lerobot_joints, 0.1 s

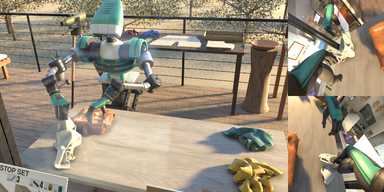R joints 89 15 -71 49 91 -57 -34, 695 -10 971, 14 6 -99, 49 87 12, 0, tips 15 39 125, 22 53 126, 4 48 125, -12 47 122, -28 49 110. L joints 65 33 -37 76 67 -65 -37, 677 172 969, 30 0 -95, -55 82 -17, 43, tips 15 -18 124, 21 -76 125, 4 -76 125, -12 -77 122, -28 -79 109. Torso joints 235. Base. Camera 1782 830 1733, -85 -29 -45, -31 95 -4
{"right_j1.pos": 89.4, "right_j2.pos": 14.8, "right_j3.pos": -70.7, "right_j4.pos": 49.5, "right_j5.pos": 90.8, "right_j6.pos": -56.7, "right_j7.pos": -34.5, "right_grip.pos": 0, "right_thumb_x.pos": 15.4, "right_thumb_y.pos": 38.8, "right_thumb_z.pos": 125.4, "right_index_x.pos": 21.8, "right_index_y.pos": 52.6, "right_index_z.pos": 126.4, "right_middle_x.pos": 3.8, "right_middle_y.pos": 47.9, "right_middle_z.pos": 125.2, "right_ring_x.pos": -12.5, "right_ring_y.pos": 46.7, "right_ring_z.pos": 121.6, "right_little_x.pos": -28.1, "right_little_y.pos": 49.0, "right_little_z.pos": 109.6, "left_j1.pos": 65.0, "left_j2.pos": 32.7, "left_j3.pos": -36.6, "left_j4.pos": 76.2, "left_j5.pos": 67.3, "left_j6.pos": -65.4, "left_j7.pos": -37.5, "left_grip.pos": 45, "left_thumb_x.pos": 15.1, "left_thumb_y.pos": -17.8, "left_thumb_z.pos": 124.2, "left_index_x.pos": 20.9, "left_index_y.pos": -75.8, "left_index_z.pos": 125.2, "left_middle_x.pos": 3.8, "left_middle_y.pos": -76.1, "left_middle_z.pos": 125.3, "left_ring_x.pos": -12.2, "left_ring_y.pos": -77.2, "left_ring_z.pos": 121.7, "left_little_x.pos": -28.0, "left_little_y.pos": -78.5, "left_little_z.pos": 109.4, "t1.pos": 234.6, "forward.pos": 0.0, "left.pos": 0.0, "turn_left.pos": 0.0}

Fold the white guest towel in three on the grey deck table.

{"right_j1.pos": 89.8, "right_j2.pos": 14.3, "right_j3.pos": -70.6, "right_j4.pos": 48.7, "right_j5.pos": 90.9, "right_j6.pos": -57.0, "right_j7.pos": -34.6, "right_grip.pos": 0, "right_thumb_x.pos": 21.0, "right_thumb_y.pos": 82.0, "right_thumb_z.pos": 101.1, "right_index_x.pos": 18.4, "right_index_y.pos": 26.1, "right_index_z.pos": 113.2, "right_middle_x.pos": 5.2, "right_middle_y.pos": 36.6, "right_middle_z.pos": 118.6, "right_ring_x.pos": -12.5, "right_ring_y.pos": 46.6, "right_ring_z.pos": 121.6, "right_little_x.pos": -27.9, "right_little_y.pos": 49.8, "right_little_z.pos": 109.6, "left_j1.pos": 65.0, "left_j2.pos": 32.7, "left_j3.pos": -36.6, "left_j4.pos": 76.2, "left_j5.pos": 67.3, "left_j6.pos": -65.4, "left_j7.pos": -37.5, "left_grip.pos": 45, "left_thumb_x.pos": 15.2, "left_thumb_y.pos": -17.5, "left_thumb_z.pos": 124.2, "left_index_x.pos": 20.9, "left_index_y.pos": -75.9, "left_index_z.pos": 125.2, "left_middle_x.pos": 3.8, "left_middle_y.pos": -76.0, "left_middle_z.pos": 125.3, "left_ring_x.pos": -12.2, "left_ring_y.pos": -76.7, "left_ring_z.pos": 121.6, "left_little_x.pos": -28.0, "left_little_y.pos": -78.4, "left_little_z.pos": 109.4, "t1.pos": 234.6, "forward.pos": -0.1, "left.pos": 0.2, "turn_left.pos": 0.0}
